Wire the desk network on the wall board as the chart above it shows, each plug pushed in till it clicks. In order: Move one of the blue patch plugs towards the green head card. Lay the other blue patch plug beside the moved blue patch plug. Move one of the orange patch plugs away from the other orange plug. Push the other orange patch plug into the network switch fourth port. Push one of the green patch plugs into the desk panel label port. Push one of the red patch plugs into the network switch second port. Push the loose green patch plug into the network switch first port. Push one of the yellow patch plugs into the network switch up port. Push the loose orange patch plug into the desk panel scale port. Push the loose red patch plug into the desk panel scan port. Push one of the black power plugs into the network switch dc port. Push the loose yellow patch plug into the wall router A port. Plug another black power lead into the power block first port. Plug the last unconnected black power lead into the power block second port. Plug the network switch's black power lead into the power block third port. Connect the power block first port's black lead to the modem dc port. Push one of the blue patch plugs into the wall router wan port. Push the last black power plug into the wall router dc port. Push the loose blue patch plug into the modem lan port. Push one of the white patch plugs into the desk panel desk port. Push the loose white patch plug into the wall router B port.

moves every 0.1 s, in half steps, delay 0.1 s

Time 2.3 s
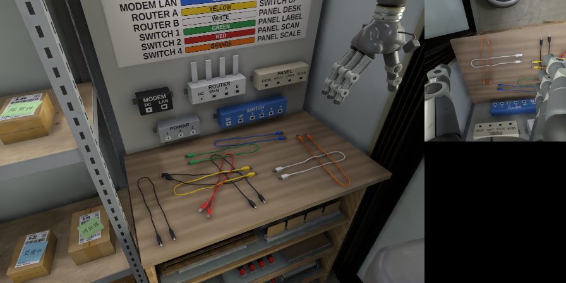C536 R601581417500600500402500482152t500408676i530590678m500590678r470590678e609483323

Re501486503
hold
hold
hold
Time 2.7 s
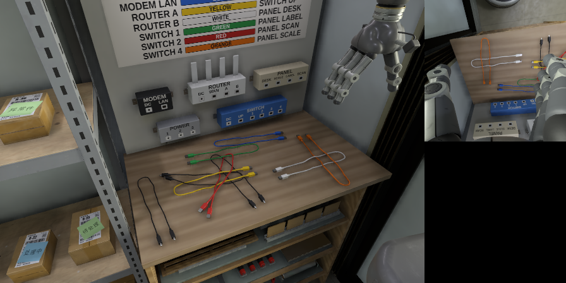C536 R601581417500600500402500482152t500408676i530590678m500590678r470590678e609480324

hold
Ri500502499r500502499
Ri500511495r500511495
Ri500517491r500517491
Ri500523487r500523487
Ri500521487r500521487
